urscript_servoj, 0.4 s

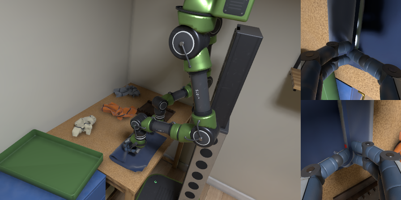R joints -55 -21 101 9 -84 61, 264 -41 68, 50 -6 -86, 85 -12 51, 0, tips 0 -6 143, 12 6 145, -12 6 145. L joints -11 -30 107 0 -86 3, 294 183 68, 50 -7 -86, -86 12 -50, 0, tips 0 5 141, 12 -7 144, -12 -7 144. Torso joints 816. Base. Camera -36 956 939, 25 -81 -52, -92 -37 13
servoj([-0.9554, -0.3734, 1.7643, 0.1501, -1.4674, 1.0671]) # right
rq_move(255) # right
set_thumb([0.000, -0.006, 0.143]) # right
set_index([0.012, 0.006, 0.145]) # right
set_middle([-0.012, 0.006, 0.145]) # right
servoj([-0.1891, -0.5302, 1.8593, 0.0082, -1.5009, 0.0488]) # left
rq_move(255) # left
set_thumb([0.000, 0.005, 0.141]) # left
set_index([0.012, -0.007, 0.144]) # left
set_middle([-0.012, -0.007, 0.144]) # left
set_torso([0.816])
set_base([0.000, 0.000, 0.0000])

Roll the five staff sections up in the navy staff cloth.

servoj([-1.0008, -0.3732, 1.7057, 0.1311, -1.3945, 1.1071]) # right
set_thumb([0.000, 0.009, 0.135]) # right
set_index([0.012, -0.007, 0.139]) # right
set_middle([-0.012, -0.007, 0.139]) # right
servoj([-0.1816, -0.5440, 1.8068, 0.0096, -1.4028, 0.0393]) # left
set_thumb([0.000, -0.006, 0.135]) # left
set_index([0.012, 0.003, 0.140]) # left
set_middle([-0.012, 0.003, 0.140]) # left
